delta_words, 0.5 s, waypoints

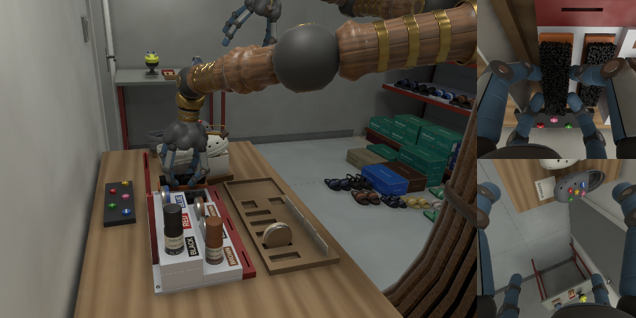R 33 117 1250, -37 91 16, -68 -39 62, 195, tips 0 -110 179, 109 0 179, 0 109 179, -109 0 179. L -152 463 901, -13 99 -2, 87 10 -48, 51, tips 0 35 177, 36 -3 178, 4 -35 177, -32 3 177. Camera 531, 1 40 91, 100 -3 0

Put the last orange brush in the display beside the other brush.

R near 1t500500500i500500500m500500500 L left 5 down 10 near 3 tipnear 1 close 15t501489496i482514491m487518492r512487495
